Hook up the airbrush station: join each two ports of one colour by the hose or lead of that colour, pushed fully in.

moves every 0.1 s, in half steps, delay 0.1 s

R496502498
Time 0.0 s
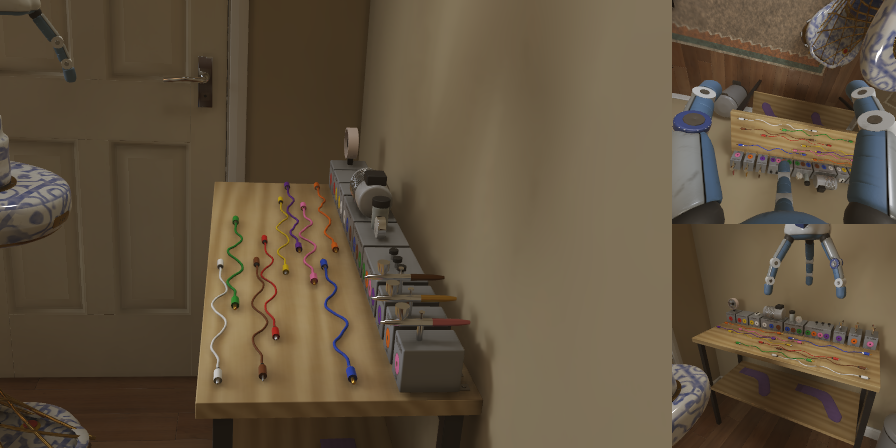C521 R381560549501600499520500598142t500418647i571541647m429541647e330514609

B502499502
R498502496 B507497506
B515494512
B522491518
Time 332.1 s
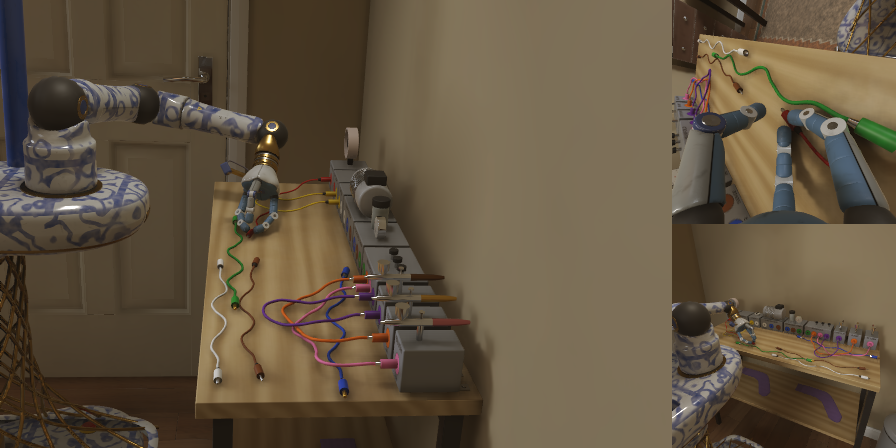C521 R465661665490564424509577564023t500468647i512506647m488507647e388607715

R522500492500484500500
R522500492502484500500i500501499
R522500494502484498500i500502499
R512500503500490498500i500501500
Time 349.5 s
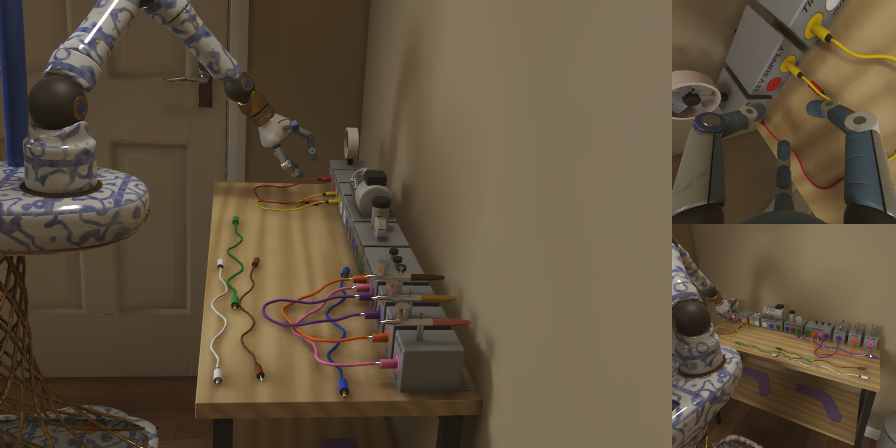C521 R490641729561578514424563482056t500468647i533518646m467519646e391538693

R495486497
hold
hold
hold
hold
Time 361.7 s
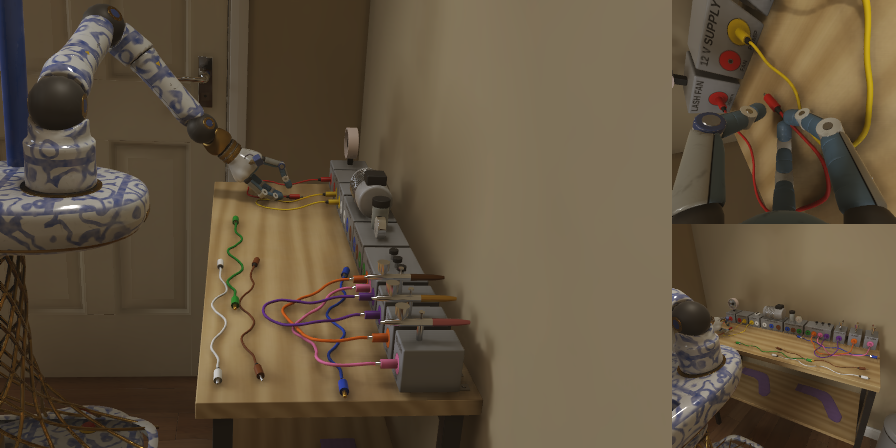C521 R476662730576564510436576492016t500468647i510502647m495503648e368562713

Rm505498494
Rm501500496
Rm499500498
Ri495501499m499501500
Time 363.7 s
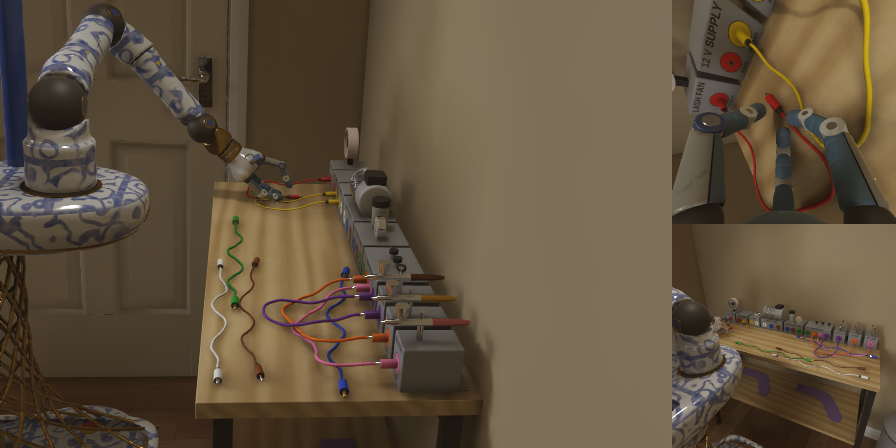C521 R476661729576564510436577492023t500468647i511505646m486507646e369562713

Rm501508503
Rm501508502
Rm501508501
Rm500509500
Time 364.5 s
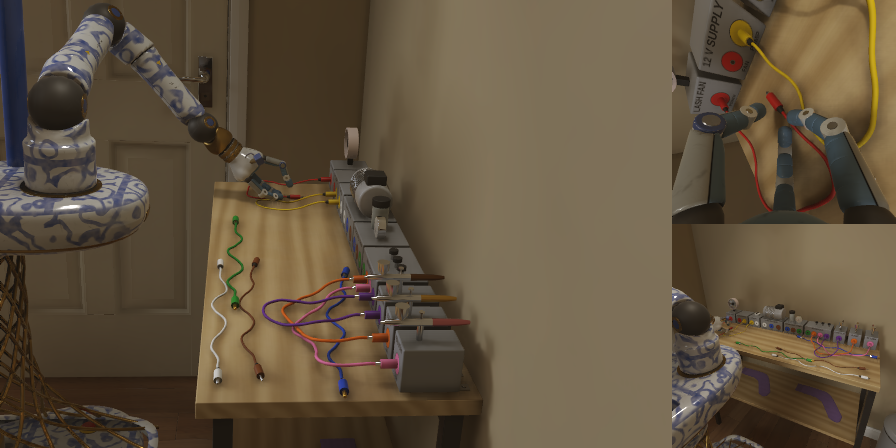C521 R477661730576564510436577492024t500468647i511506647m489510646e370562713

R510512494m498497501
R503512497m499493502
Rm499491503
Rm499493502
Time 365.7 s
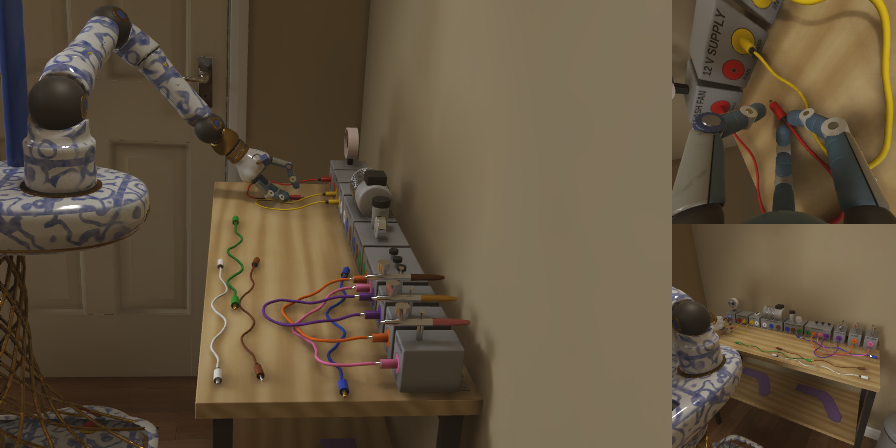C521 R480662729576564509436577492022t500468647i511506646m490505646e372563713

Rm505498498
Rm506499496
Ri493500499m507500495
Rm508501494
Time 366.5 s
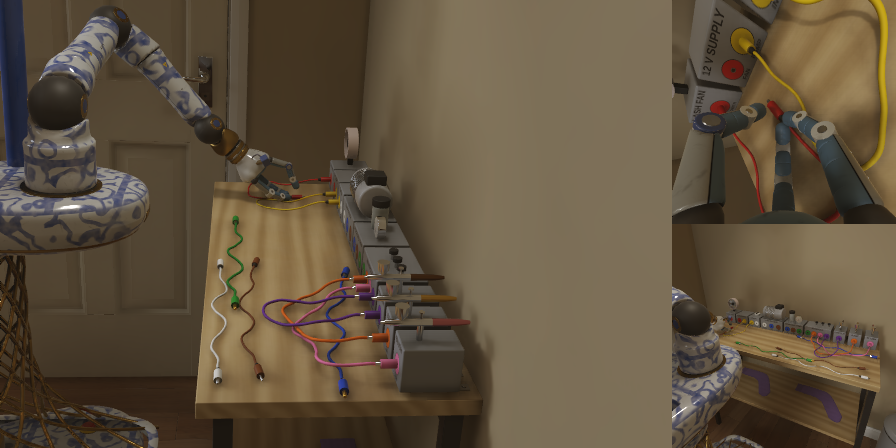C521 R480662729576564509436577492015t500468647i506503648m493502644e372563713

Rm513504498
Ri493499498m514504498
Rm513505497
hold
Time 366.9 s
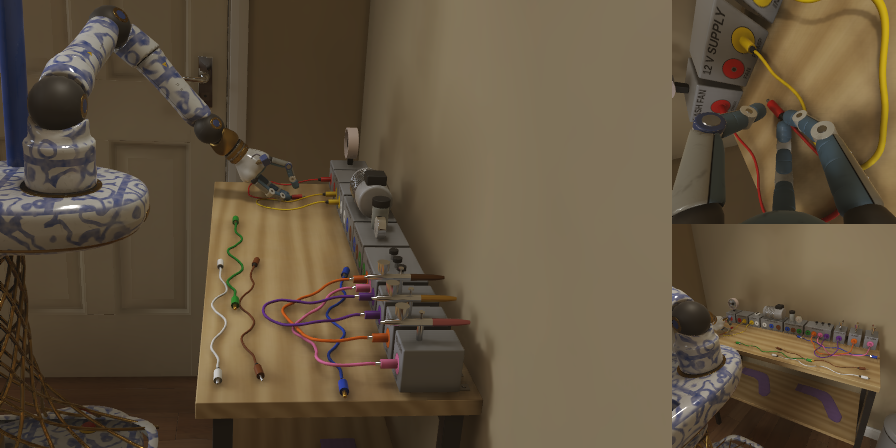C521 R480662729576564509436577492014t500468647i508503650m496503646e372563713

Rm509505495
R499500494m507506495
R499486494m504507496
R499470496m504507496
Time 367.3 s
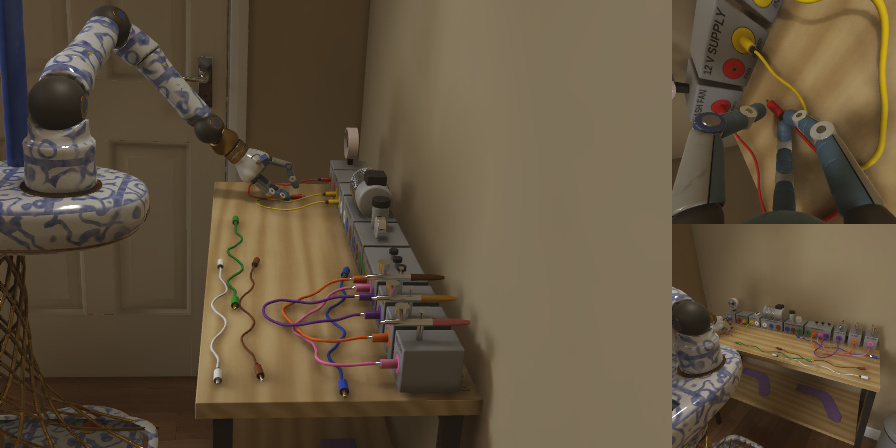C521 R480661729576564509436577492015t500468647i508503650m495504646e372563713

R501462496m505503495
R501466496i493497498m508499495
R499482496m509494496
Ri493499498m510490497
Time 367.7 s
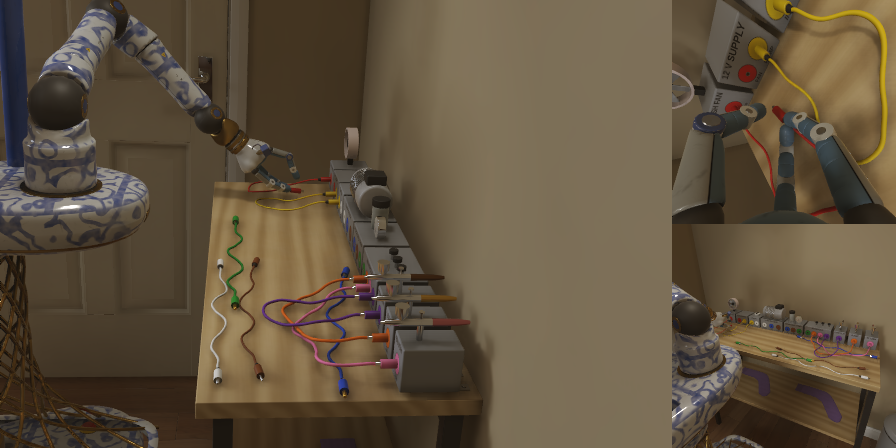C521 R480655729576564509436576492017t500468647i506505650m493508644e371557711

Ri492499498m505494499
Rm502496500
R499498496i491500498m500498500
hold
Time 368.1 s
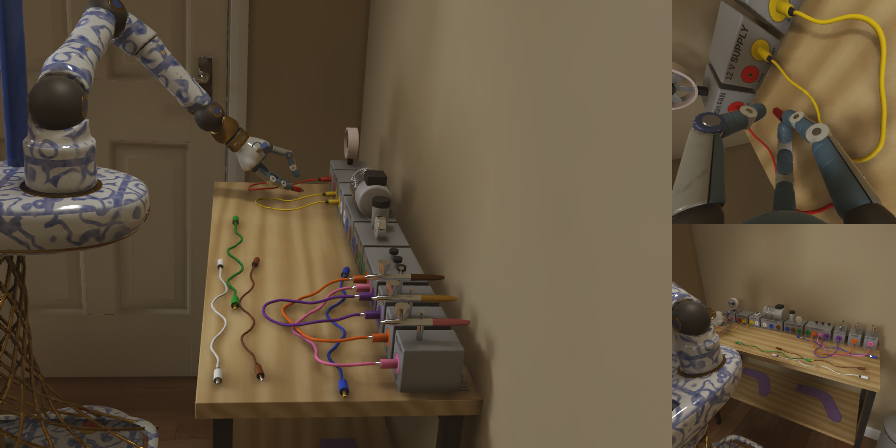C521 R480654729576564509436577492014t500468647i506502651m495504646e371557711

Rm500499499
hold
Rm501499499
hold
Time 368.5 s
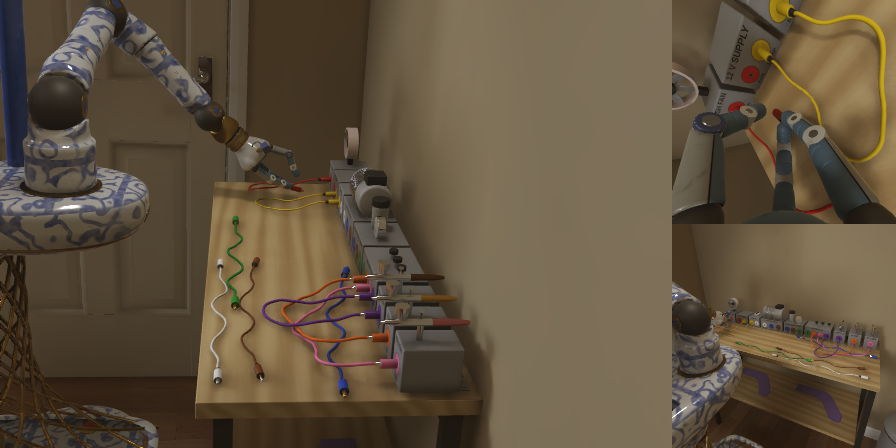C521 R480654729576564509436577492014t500468647i505502651m493504646e371557711

hold
R501500496
R513494497502502492500
R526490495503504484500
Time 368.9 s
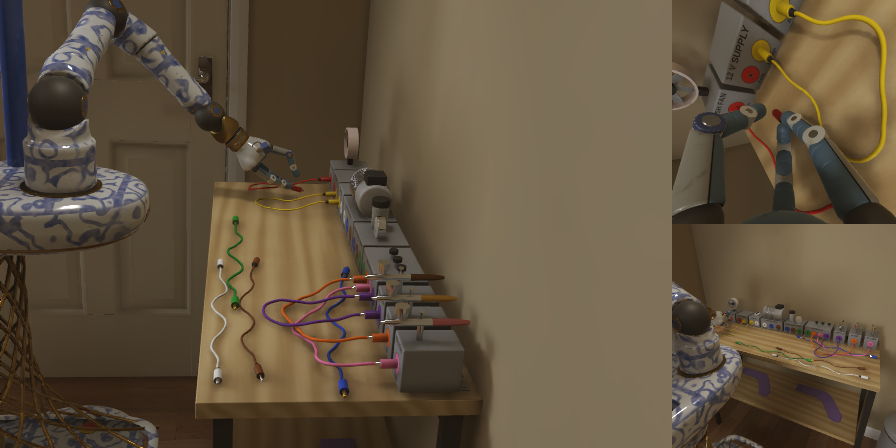C521 R481654729576564509437577492014t500468647i504502651m493504646e371557711

R531494497502514482500
R534500495501524484500
R531504498501524484500
R529504498502522482500
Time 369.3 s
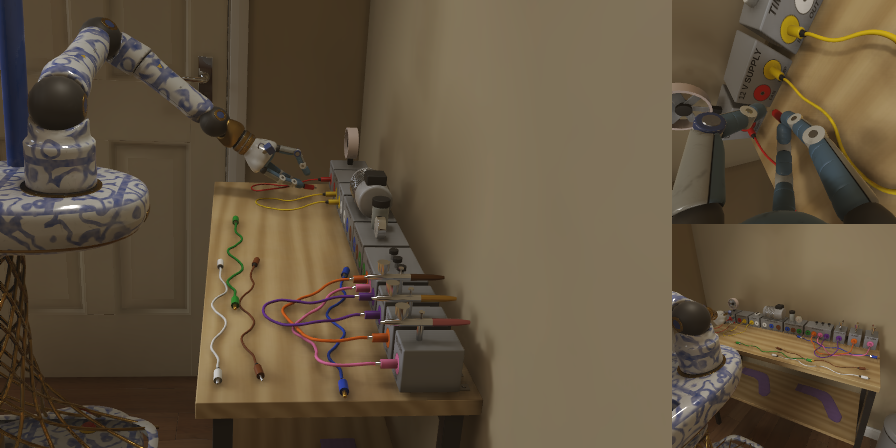C521 R488653729584555500445584500014t500468647i504502651m493504646e366570716

R529504500500514482500
R524504501499504484500
R515504497500500490500
hold
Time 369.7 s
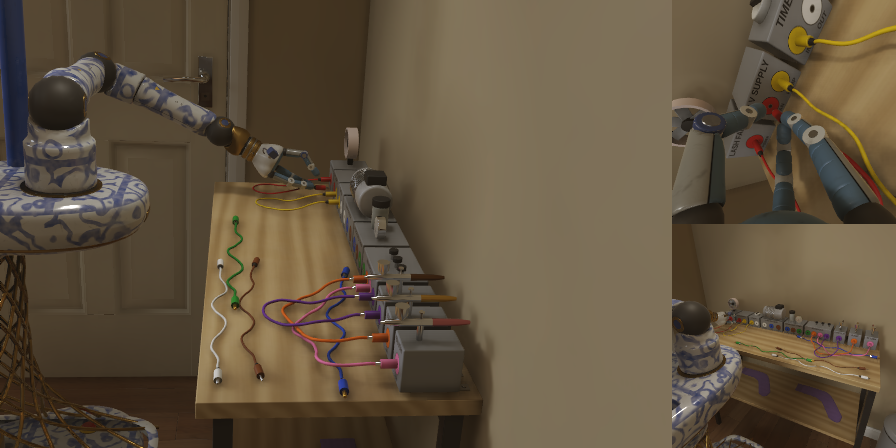C521 R494654729589545493455589504014t500468647i504502651m493504646e362591719

hold
hold
hold
hold
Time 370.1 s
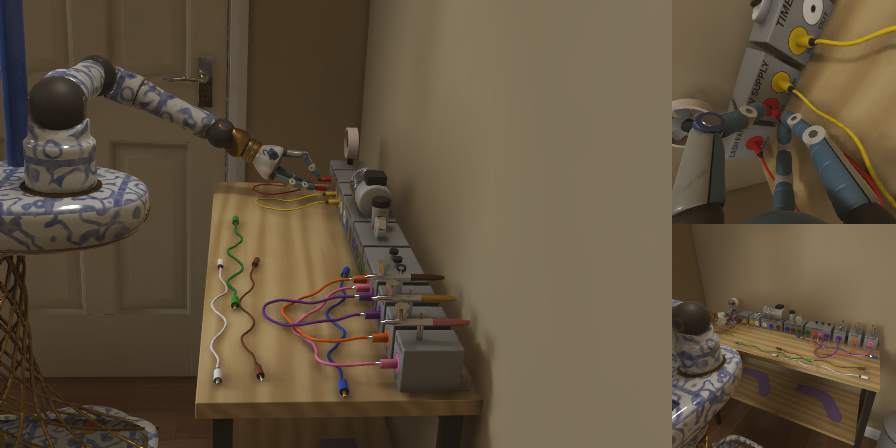C521 R494654729589544493456590504014t500468647i504502651m493504646e361593719

hold
R501496496
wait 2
R499498496
hold
R497498497
R484500509500496508500
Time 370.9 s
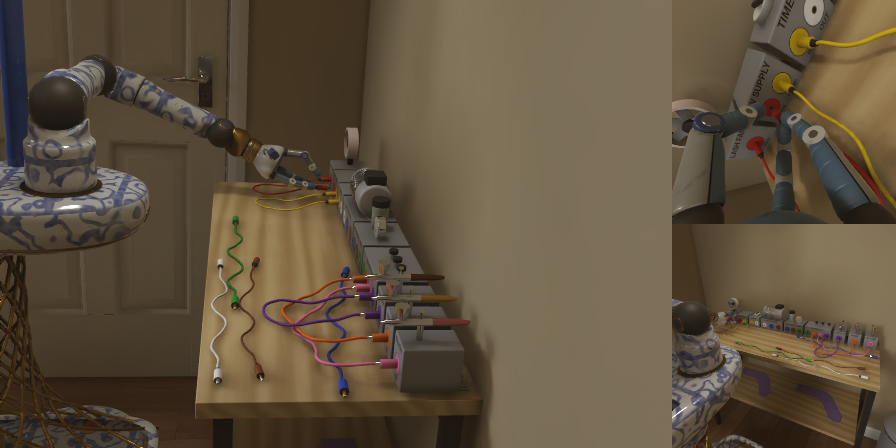C521 R494654729589544493456590504014t500468647i504502651m493504646e362593719

R470504524501492516500
R458510532501490523500
R454516531501490525500
R463518519502490521500
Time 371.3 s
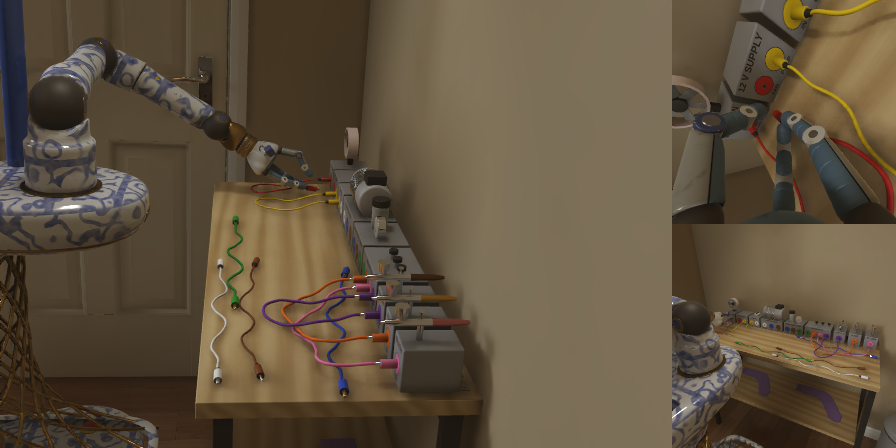C521 R488656735583555498445583501014t500468647i504502651m493504646e362582718

R474518505501492515500
R482516498500494510500
R487514495500498508500
R491508496m503498499
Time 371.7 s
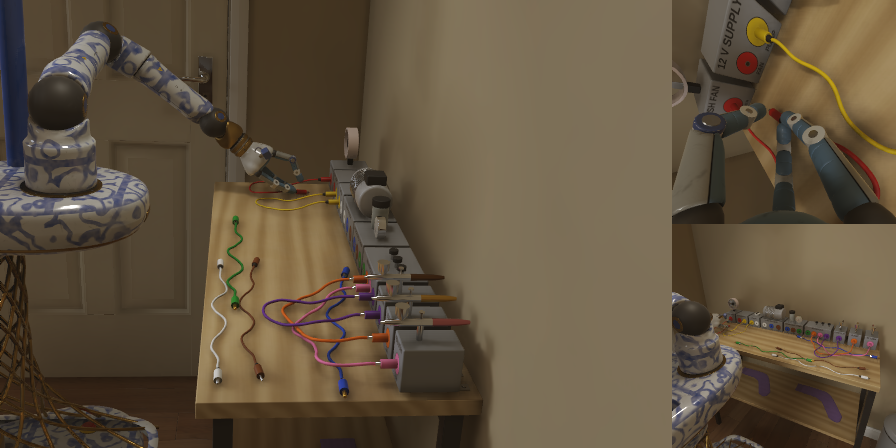C521 R482660737578563502437578498014t500468647i504502651m492504646e366573717

Rm505498498
Rm507497497
Rm509497496
Rm511497495
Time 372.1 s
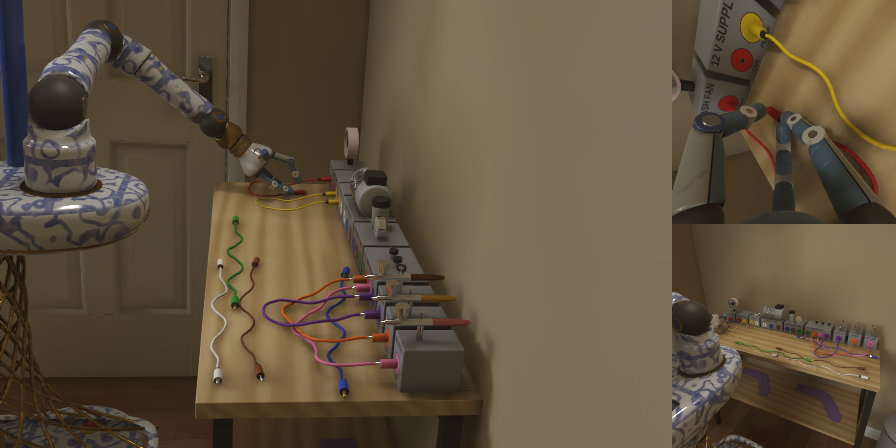C521 R482661737577564502436577498013t500468647i504501651m493503646e366572716

Ri493500498m511497495
Rm511497494
Rm505499497
Ri509508501m494504500
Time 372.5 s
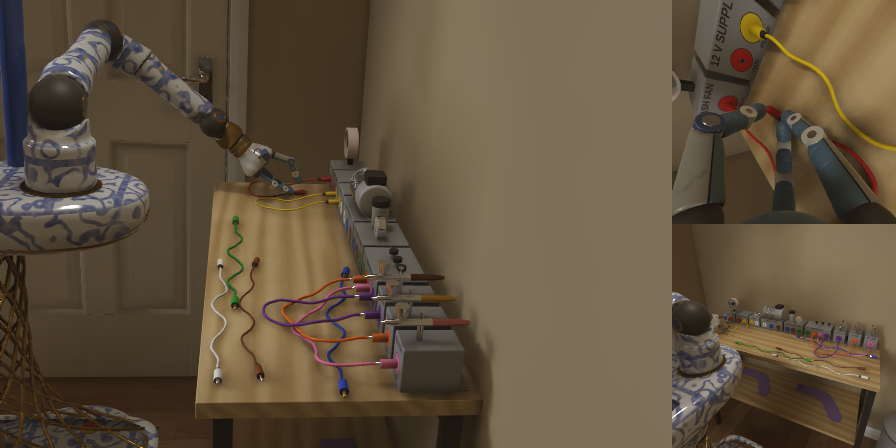C521 R482661737577564502436577498012t500468647i506502652m496502645e366572716

Ri509507501m493504501
Ri510507501m494504502
Ri510506500
Ri509507500m498501501
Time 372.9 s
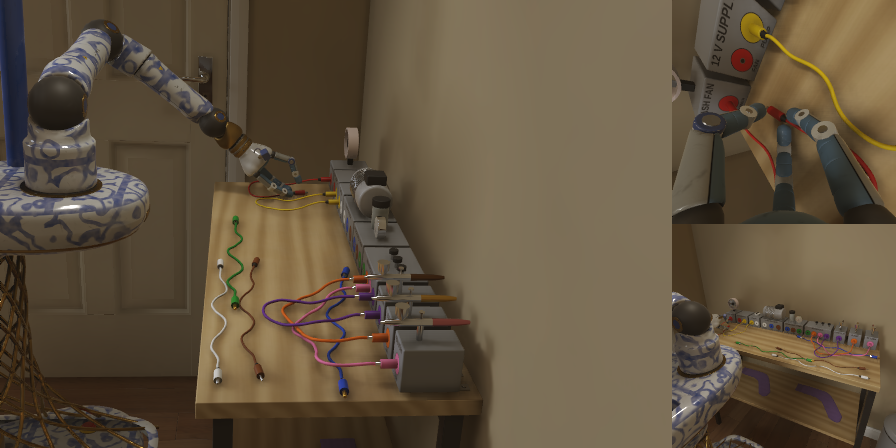C521 R482661737577564502436577498022t500468647i512506652m490506646e366572716

Ri509508499
Ri508509499
Ri507510498
Ri501507497
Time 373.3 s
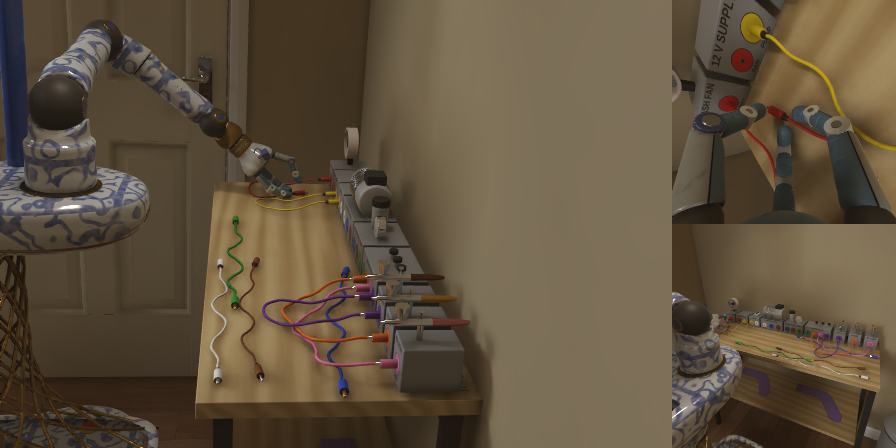C521 R482661737577564502436577498028t500468647i518509648m489507647e366572716

Ri493503496
Ri489500497
Ri491500497
hold
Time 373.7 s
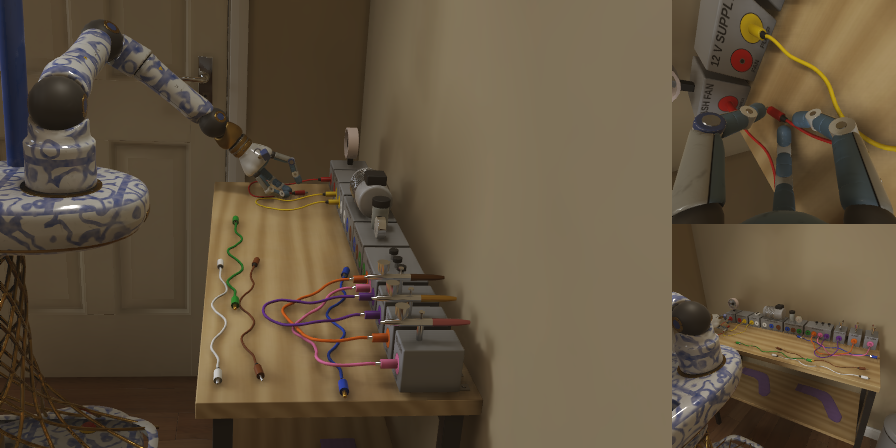C521 R482661737577564502436577498025t500468647i512512644m488507647e366572716

Ri497500498
hold
hold
hold
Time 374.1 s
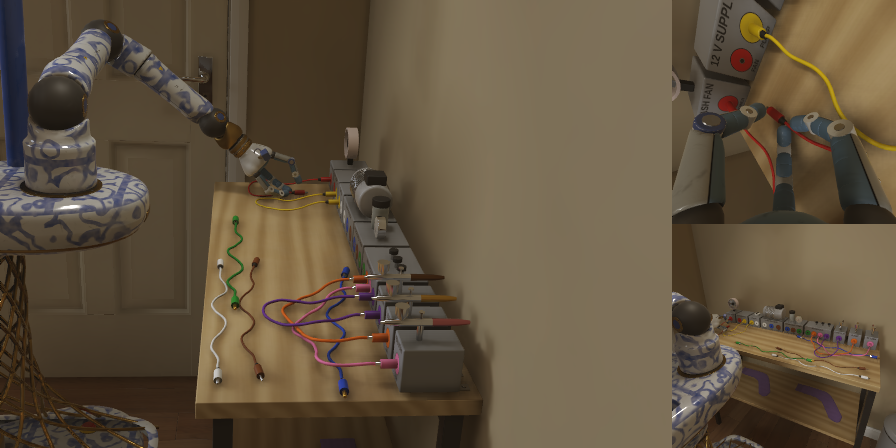C521 R482661737577564502436577498024t500468647i508512642m488507647e366572716

hold
R499496494502490500500
R499490494502480500500
R501486494500472500500
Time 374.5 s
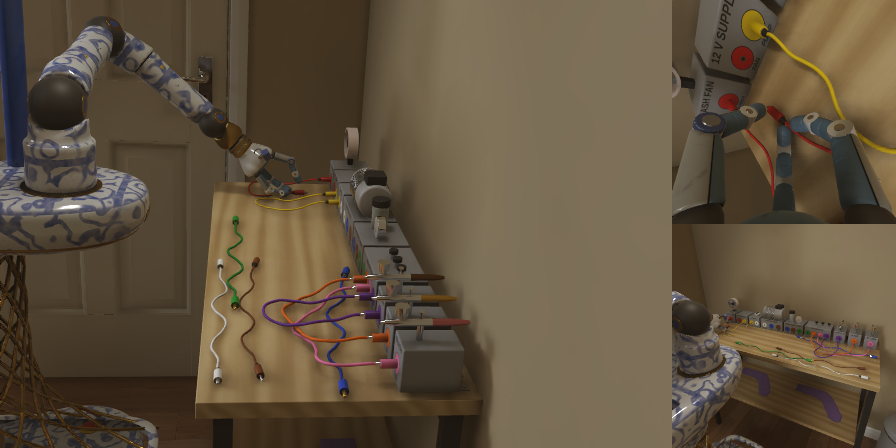C521 R482660737576564506436577495024t500468647i508512642m488507647e368569716

R499484496500468500500e564456477
R499486496502472500500
R499488496502480500500
R497494497500488500500
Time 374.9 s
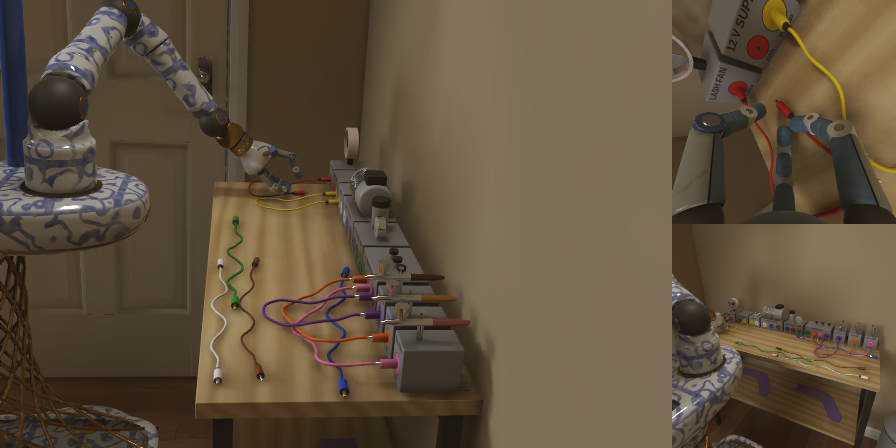C521 R482657737574564521438577482024t500468647i508512642m488507647e378556709

hold
hold
hold
Ri514503504m489506500
Ri515502504
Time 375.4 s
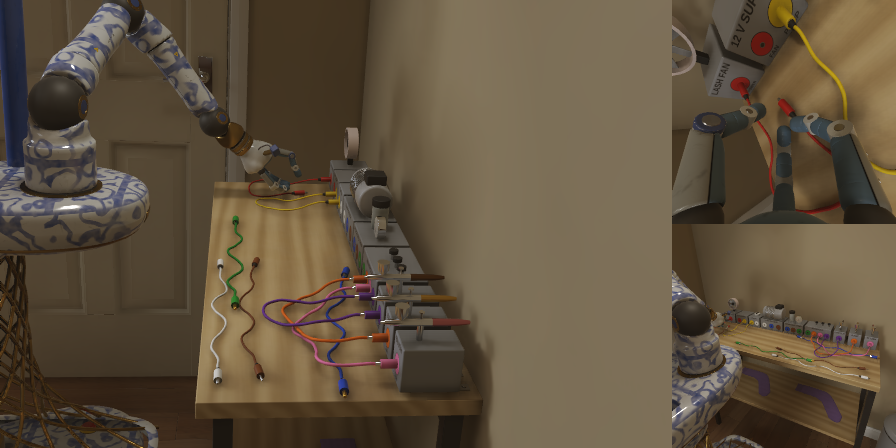C521 R482657737573564523439577480024t500468647i508512642m488507647e381553708

hold
hold
Ri502500501m498501500
hold
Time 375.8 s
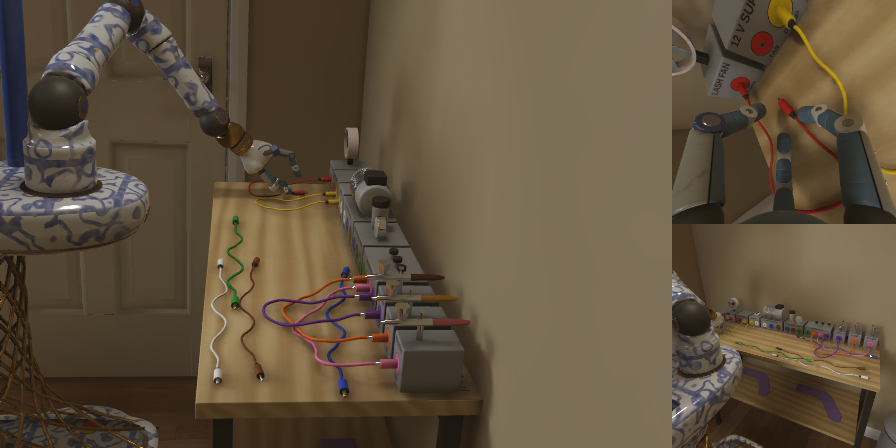C521 R482657737573564523439577480040t500468647i522514646m478513647e381553708

hold
hold
hold
Ri489493500m511494500
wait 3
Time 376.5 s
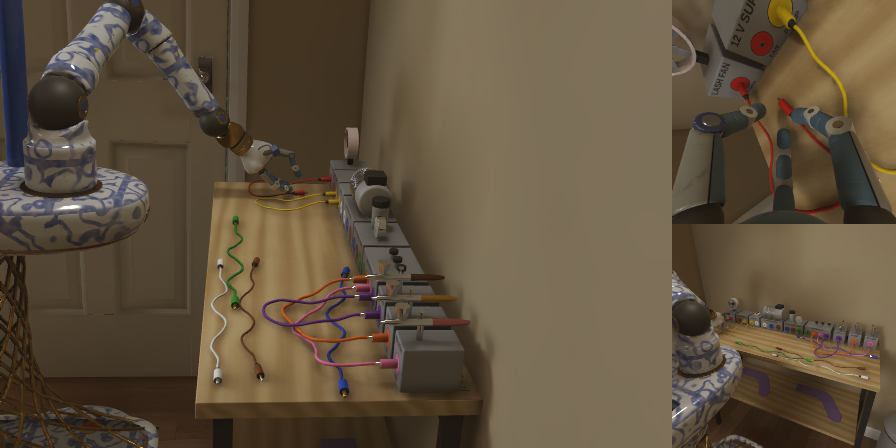C521 R482657737573564523439577480028t500468647i514508647m486508647e381553708

hold
hold
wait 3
R508504491500488500500
R513506488500476500500
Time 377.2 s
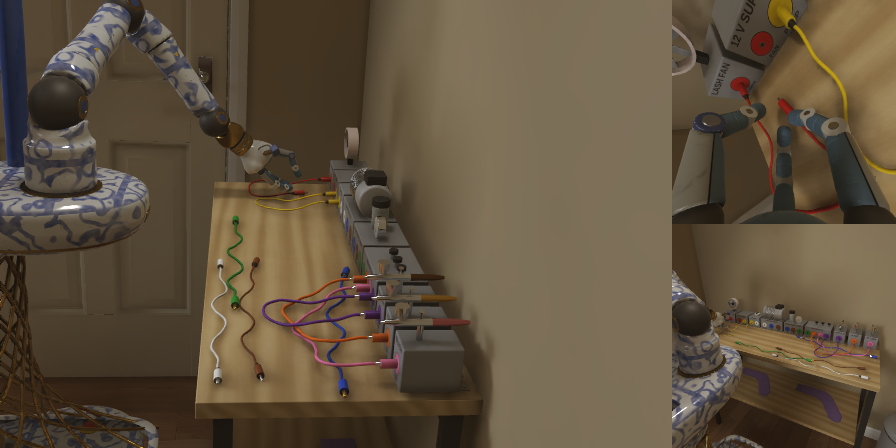C521 R482657737573564524439577479024t500468647i512507646m488507647e381553708

R513510486502472500500
R506514491502474500500
R503518495502482500500
R501518496
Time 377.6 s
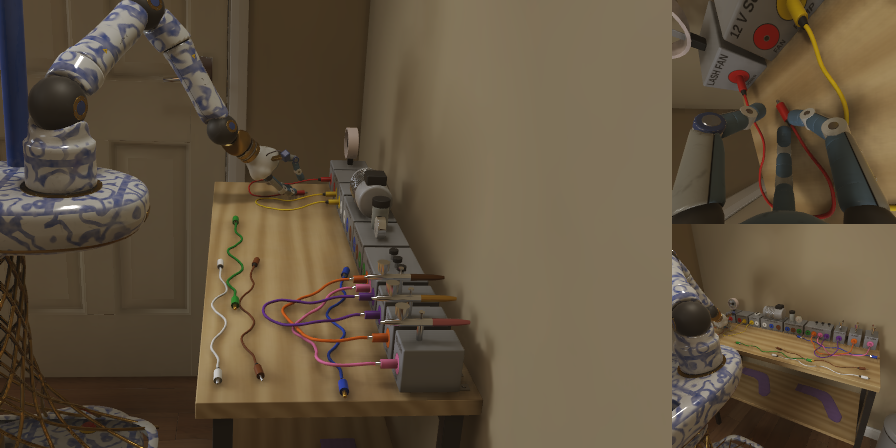C521 R484660736567564537444577469024t500468647i512507646m488507647e393550702

R498512498
hold
hold
R496502491500504500500i499502501
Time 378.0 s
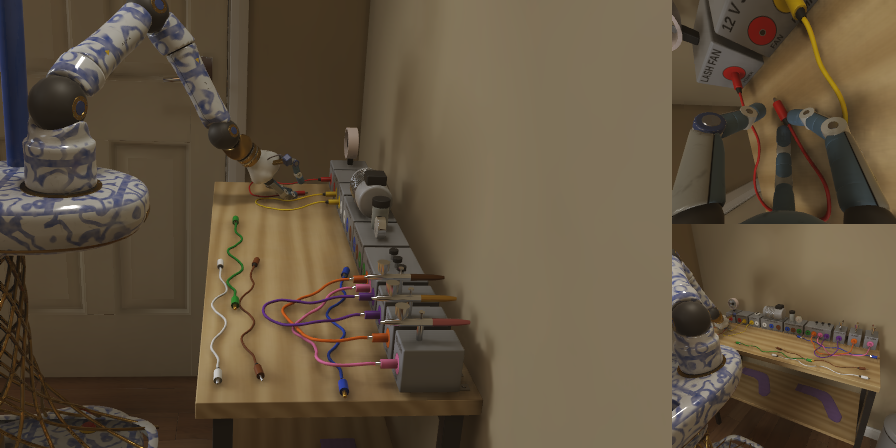C521 R484661736566564539444577468023t500468647i512506646m489506647e396552702

R493502486500506500500i499503501m499502500
R494500489i500504501m499503500
Ri501505501m499504500
R499502496i502506501m499504501
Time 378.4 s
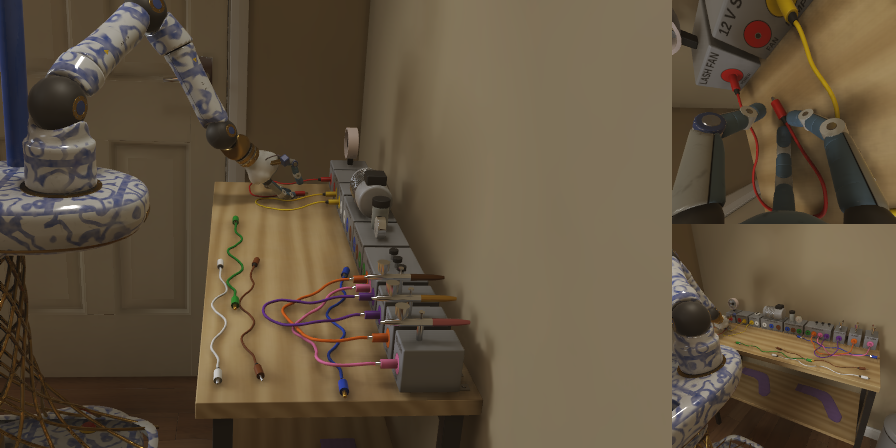C521 R484661735567564537444577470023t500468647i510507646m488507646e395551702

hold
Ri494496499m507495499
Ri489492498m511493498
Ri491492499
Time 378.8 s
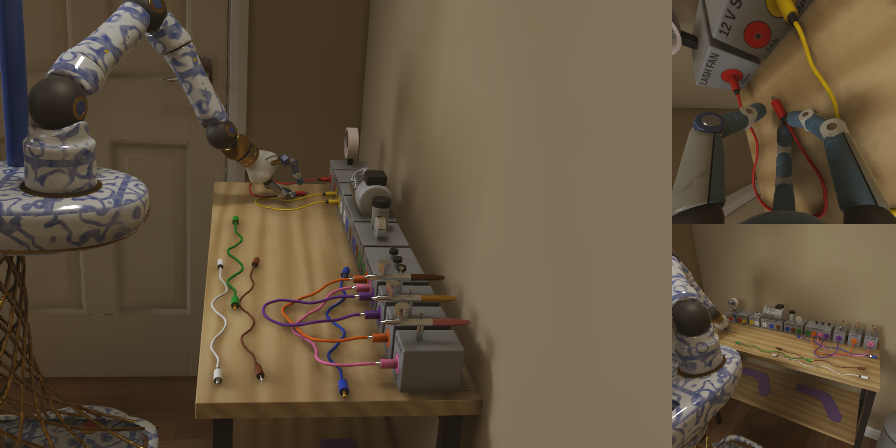C521 R484662734567564537444577470019t500468647i509505646m490506646e395552702

Ri493495497
Ri497500497
Ri498502498
hold
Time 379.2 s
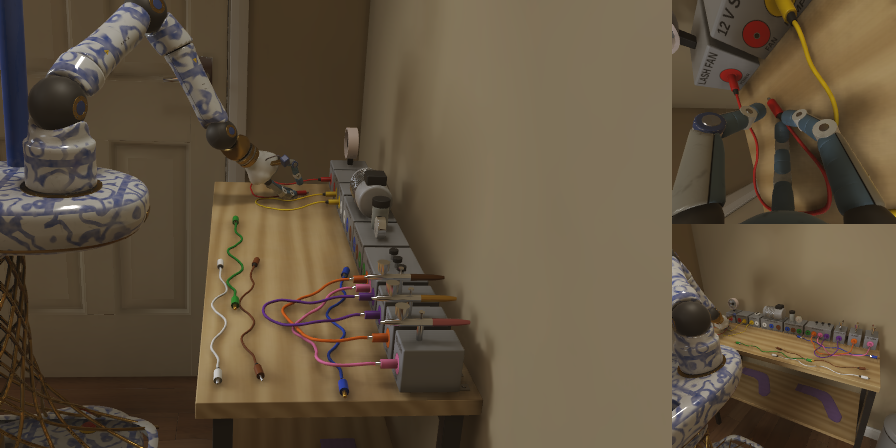C521 R484662734567564537443577470016t500468647i508501647m493502647e395552702

Rm507497498
hold
hold
Rm507496497
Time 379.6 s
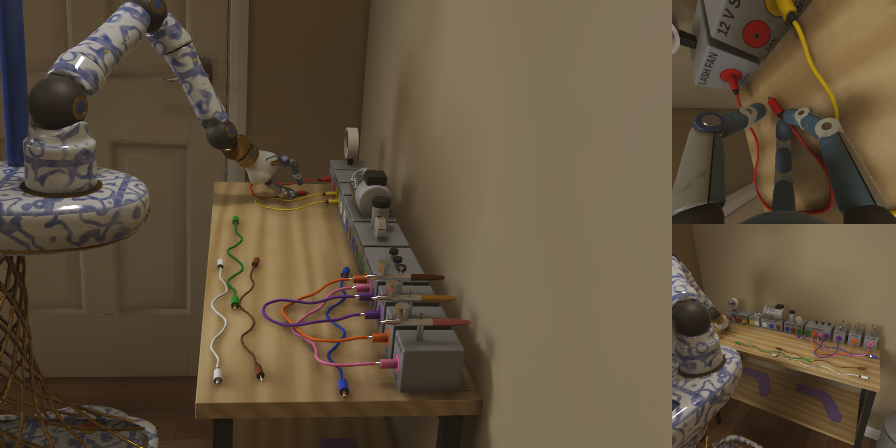C521 R484662734567564537444577470016t500468647i510502647m495502647e395552702

Rm507495497
Rm508495497
Rm508495497
Rm508495497
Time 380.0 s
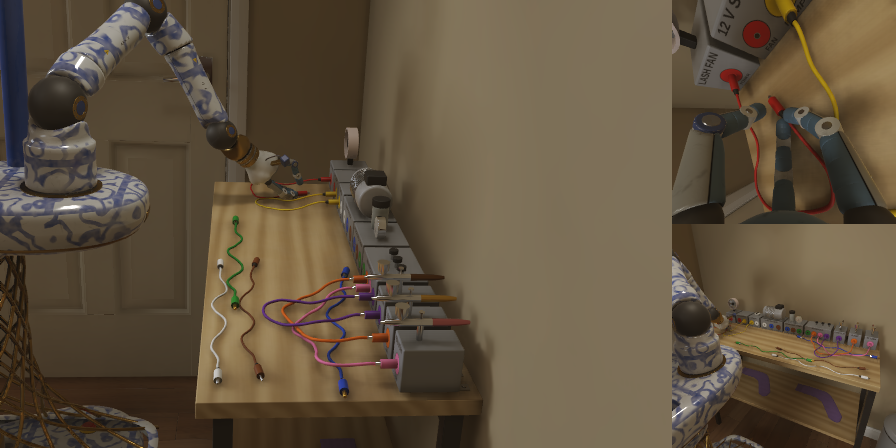C521 R484662734567564537444577470015t500468647i512501648m497501648e395552702

Rm508495496
R498502498m508494496
Rm509494496
hold
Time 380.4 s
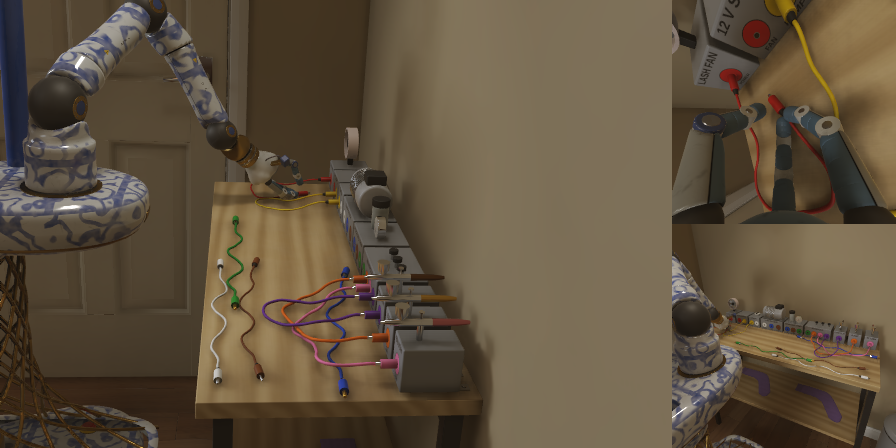C521 R484662735567564537444577470015t500468647i513500648m499500648e395552702

Rm509494496
hold
hold
hold
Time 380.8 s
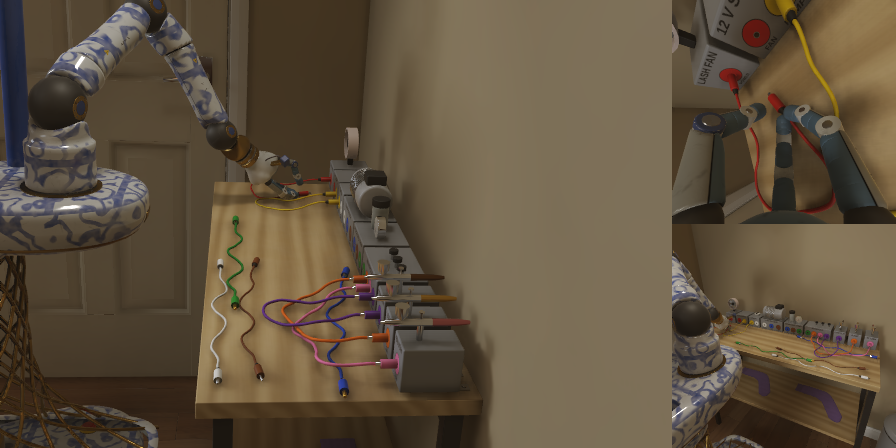C521 R484662735567564537444577470016t500468647i514500648m501499649e395552702

Ri491503497
R499490496
R499474496e503496497
R497464495
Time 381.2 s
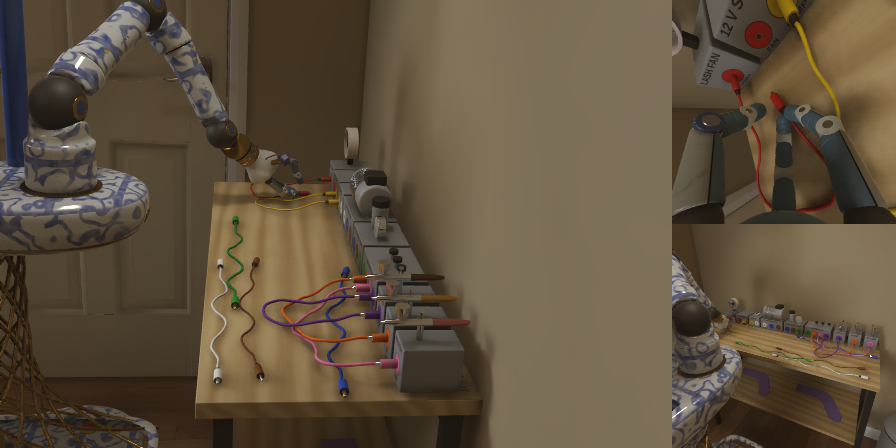C521 R484659735567564537444577469016t500468647i514500648m501499649e395550701

R499464496
R498476498
R498488498
hold
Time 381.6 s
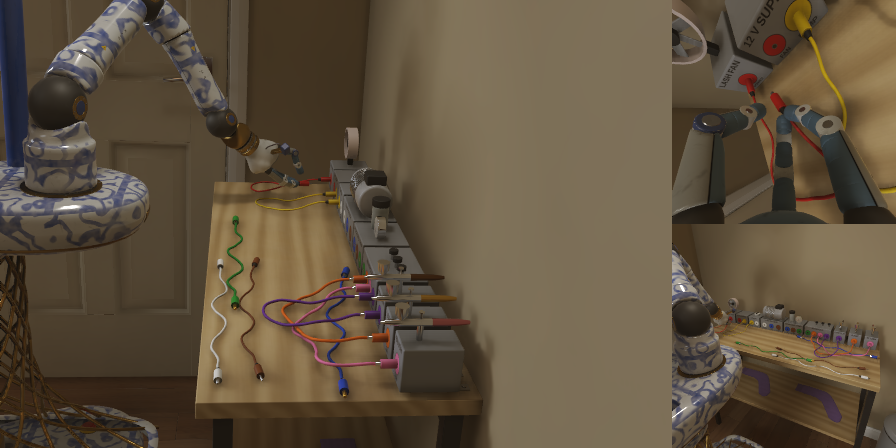C521 R484654734567564537443577470016t500468647i514500648m501499649e394545698

hold
hold
R507496487501502496500
R514492481504508491500
R512496482504516491500
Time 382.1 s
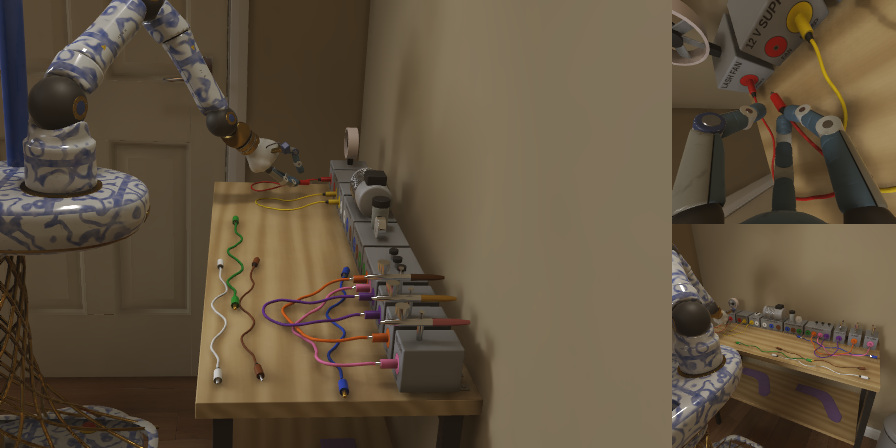C521 R484653734568563537444577470016t500468647i514500648m501499649e393545698

R506504489501526494500
R504506493501532496500
R505506495501532496500
R507506495501530494500
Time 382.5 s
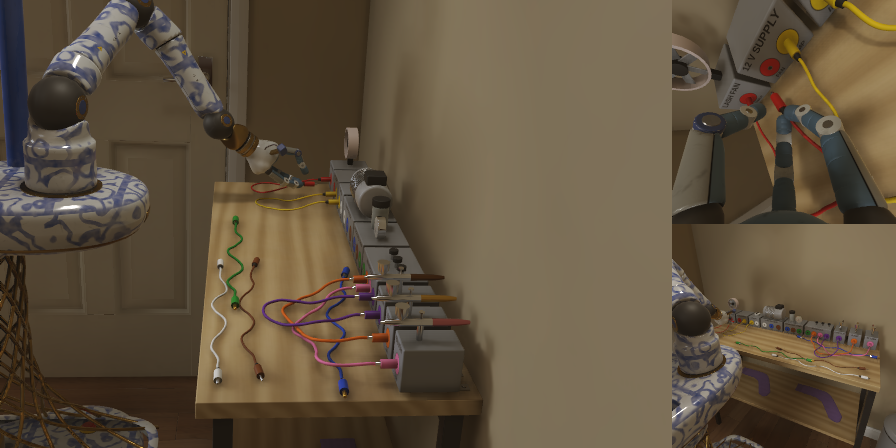C521 R487653731576560525443580481016t500468647i514500648m501499649e386551705

R511506498501528494500
R518506500502518492500
R525506497501508488500
R520504494
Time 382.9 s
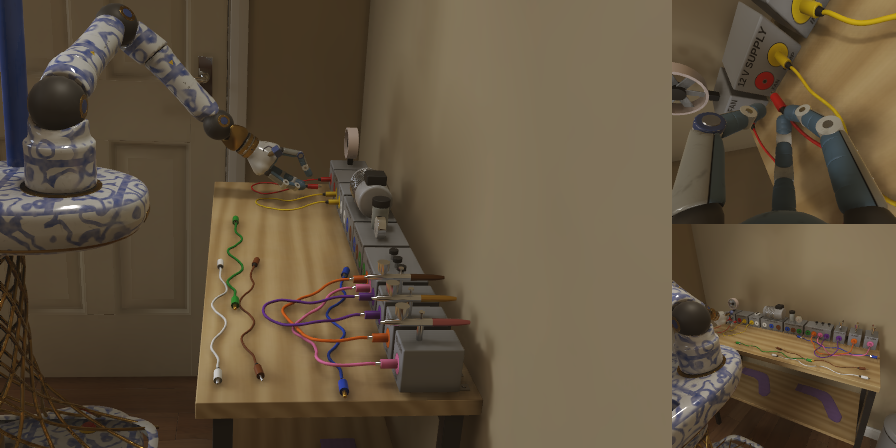C521 R489655732582557512444582492016t500468647i514500648m501499649e376563713

hold
hold
hold
hold
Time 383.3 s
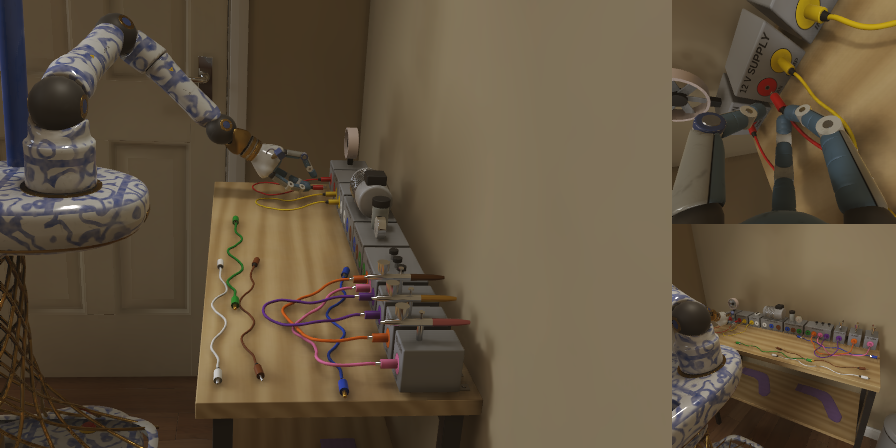C521 R492655732584554511447584493016t500468647i514500648m501499649e375567714

hold
hold
hold
R501498494
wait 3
R505498497
R511500498
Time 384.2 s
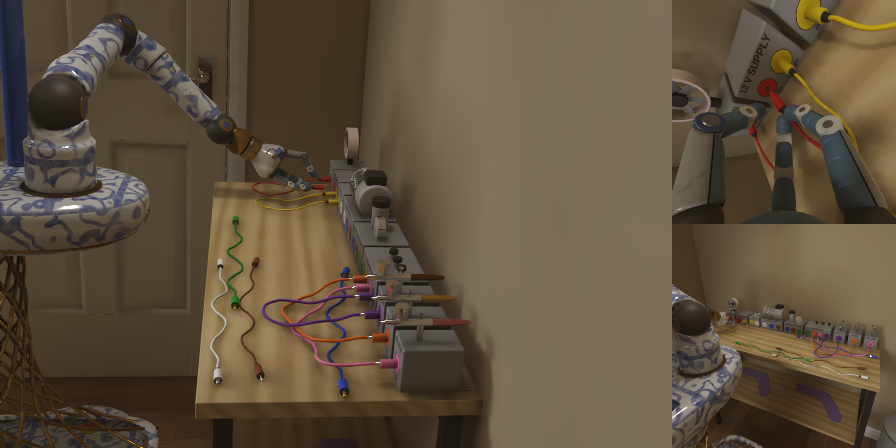C521 R492655732584554511447584493016t500468647i514500648m501499649e375567714

R517500498
R517500496
R513500497
R508502500
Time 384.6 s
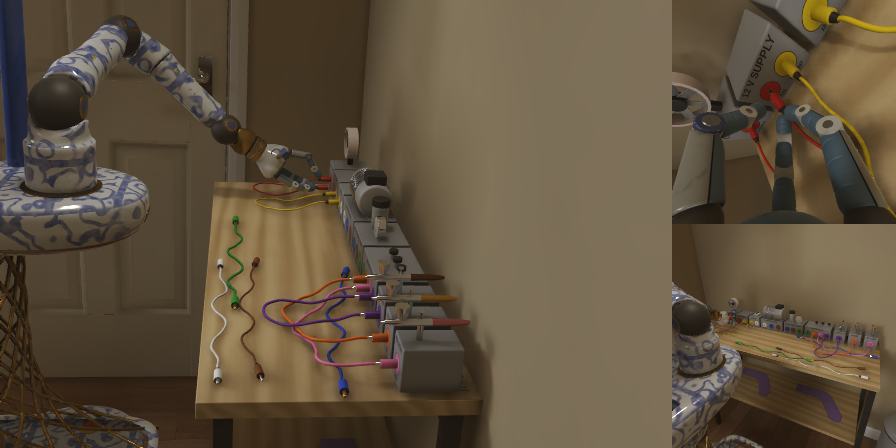C521 R495656732584554511447584493016t500468647i514500648m501499649e378568714

R506504499
R505504497
R505502497
R507502497
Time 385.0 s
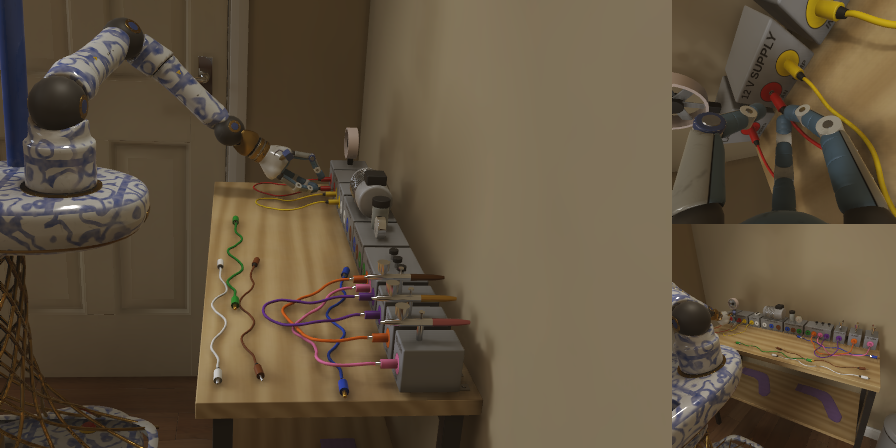C521 R497657733584554511447584493016t500468647i514500648m501499649e379570715

R507500497i489503496
R507496495502498502500i482505493
R508494491501496506500i480505491
R508492490500496508500i481503492
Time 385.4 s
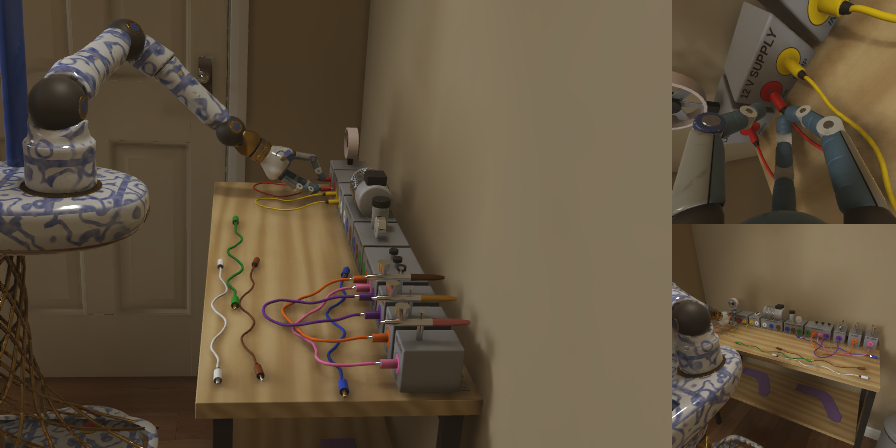C521 R498657734583555511446584492015t500468647i513502648m501500649e381569714

R508492491500496508500i484500492
R506492493500496508500i490496495m510499495
Ri495495497m510502496
hold
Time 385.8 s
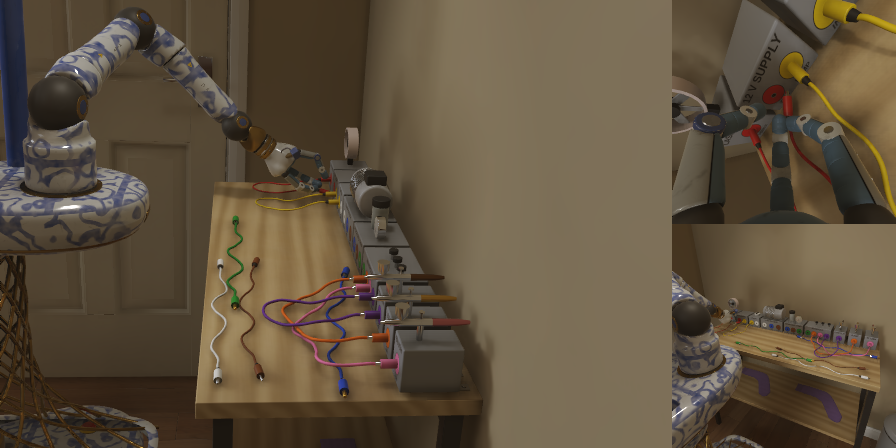C521 R499656733579560514441580490015t500468647i502508644m502493647e387562710

hold
hold
Ri513501502m492508503
Ri513501500
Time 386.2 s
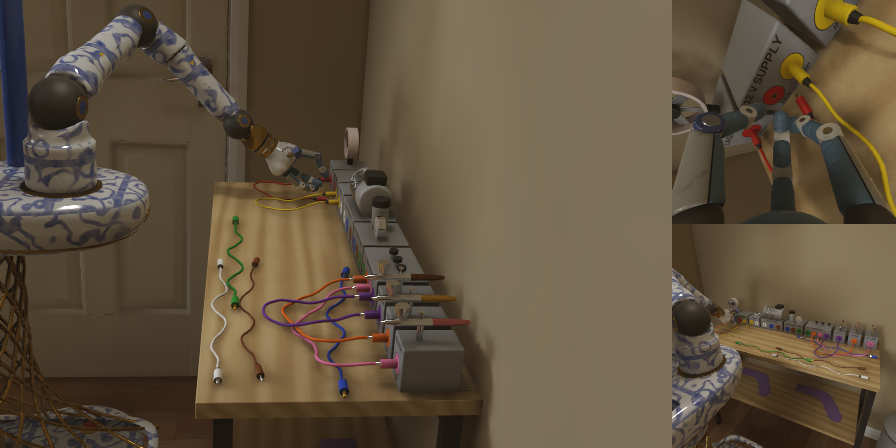C521 R499655733579560514441580490017t500468647i502508645m507493644e388561710

Ri513501499m491508502
Ri513505500m491507501
Ri515508502m490506501
Ri515509502m490506500
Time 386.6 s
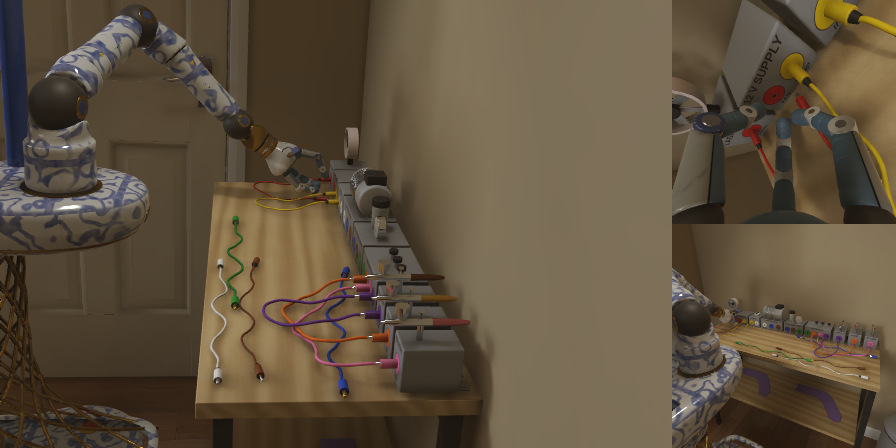C521 R499655733579560514441580490020t500468647i517510645m498501646e388561710

Rm490506500
Rm490506499
Rm489507500
Rm487508501
